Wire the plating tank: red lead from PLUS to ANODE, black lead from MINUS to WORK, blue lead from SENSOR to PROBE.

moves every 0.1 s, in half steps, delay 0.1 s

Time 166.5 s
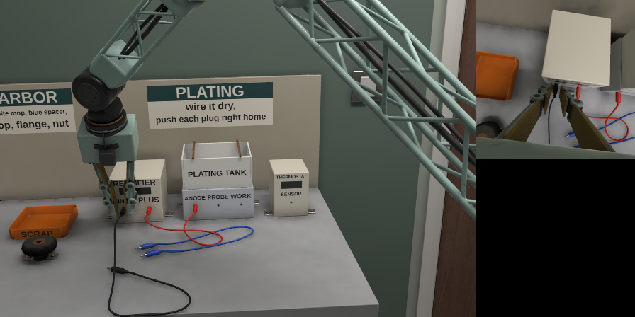C519 R426632555498594533600500505024e510489471

R507448445499492498500
R510468418497486499500
R515488400497482499500
R518502391499478498500
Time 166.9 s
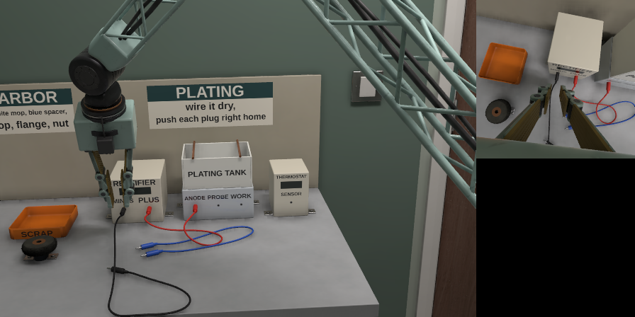C519 R428623541495594533599501513024e515480463

R517504389499478498500
R517504389497478499500
R518504391497478499500
R515504396497480499500
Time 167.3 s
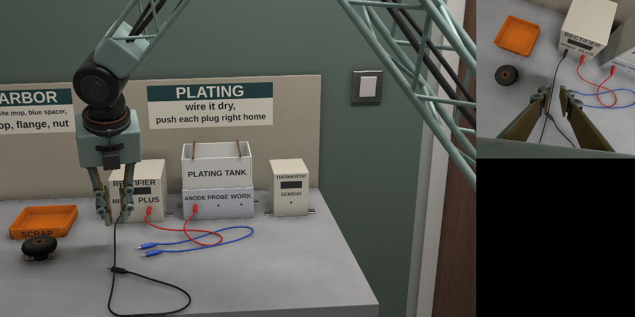C519 R431624519490594533596500529024e520471450

R515506406497482499500
R513504426496486499500
R511504444495488497500
R506502466
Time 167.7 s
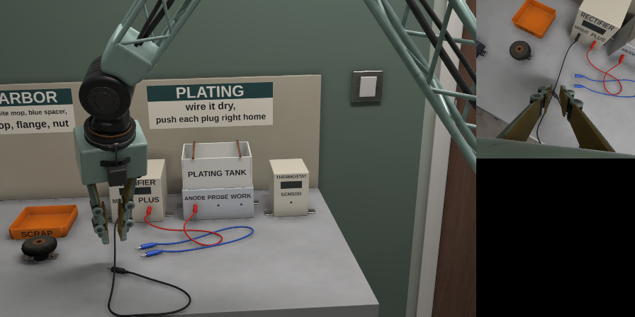C519 R434624501486593532592500540024e525465440

R501504483497496499500
R501502496
hold
hold
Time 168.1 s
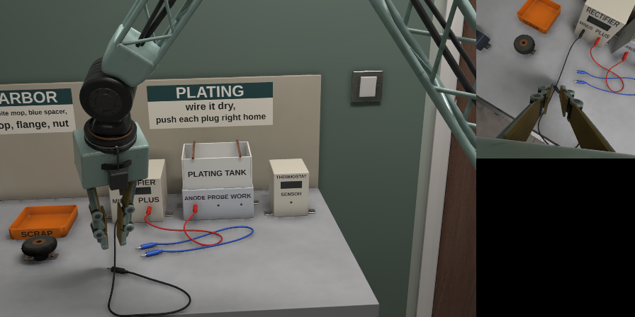C519 R434625497485594531591500543024e525463438

hold
hold
R497504503497492499500
R492508507497484499500
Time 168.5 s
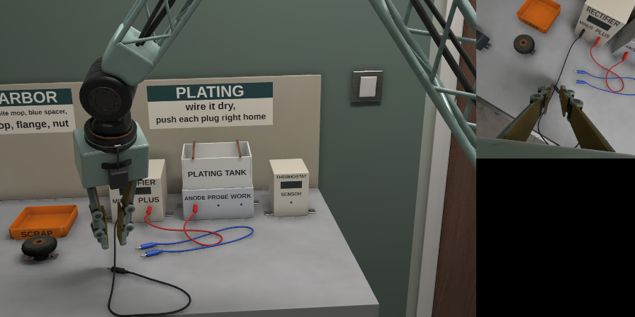C519 R434625497485594531590500543024e526464438

R487514511497472497500
R483518512497464497500
R480520515497462499500
R480520515498460501500
